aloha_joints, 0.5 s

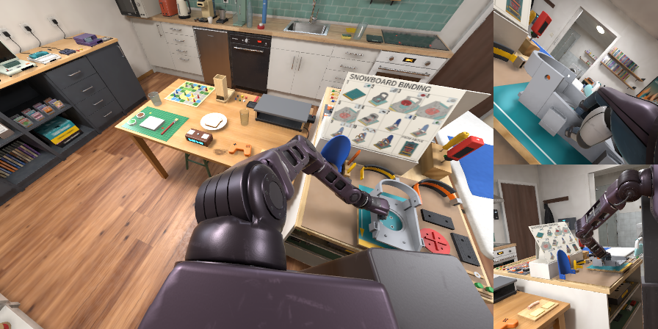R joints -38 53 -107 66 65 -10 -138, -437 -369 72, -43 2 -90, -89 14 43, 3, tips 12 30 103, 18 46 105, 3 44 105, -10 42 102, -23 45 92. Torso joints 858. Base. Head -85 53. Camera 52 -77 711, 5 -60 -80, -100 -9 0
[-0.659, 0.933, -1.873, 1.156, 1.138, -0.179, -2.405, 0.03, 0.012, 0.030, 0.103, 0.018, 0.046, 0.105, 0.003, 0.044, 0.105, -0.010, 0.042, 0.102, -0.023, 0.045, 0.092, 0.858, 0.000, 0.000, 0.000, -1.483, 0.928]

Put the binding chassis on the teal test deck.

[-0.678, 0.923, -1.855, 1.141, 1.099, -0.186, -2.379, 0.00, 0.013, 0.063, 0.086, 0.016, 0.021, 0.089, 0.004, 0.041, 0.104, -0.009, 0.033, 0.097, -0.022, 0.042, 0.091, 0.858, 0.000, 0.000, 0.000, -1.481, 0.928]
